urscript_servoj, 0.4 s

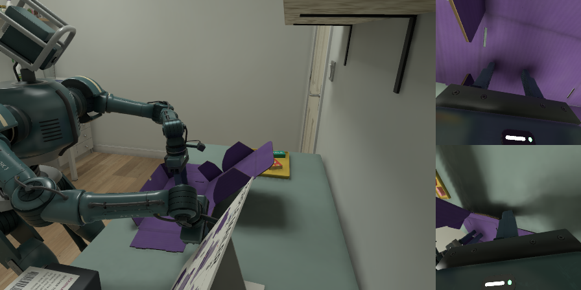R joints 70 26 -60 46 98 -79 11, 631 -161 22, 7 61 -79, 4 -79 -61, 0. L joints 75 26 -79 94 70 -93 69, 491 86 16, 12 1 -99, 6 -100 0, 58. Torso joints 315. Base. Camera 790 -810 523, -18 92 -35, 98 20 2
servoj([1.2266, 0.4501, -1.0463, 0.8035, 1.7186, -1.3726, 0.1999]) # right
rq_move(255) # right
servoj([1.3032, 0.4625, -1.3705, 1.6446, 1.2263, -1.6221, 1.1988]) # left
rq_move(120) # left
set_torso([0.315])
set_base([0.000, 0.000, 0.0000])

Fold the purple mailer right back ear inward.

servoj([1.1860, 0.5772, -1.0756, 1.1511, 1.7313, -1.3015, 0.4137]) # right
rq_move(254) # right
servoj([1.2864, 0.4552, -1.3856, 1.6279, 1.2125, -1.6033, 1.1929]) # left
rq_move(115) # left
set_torso([0.313])
set_base([0.000, 0.000, 0.0012])
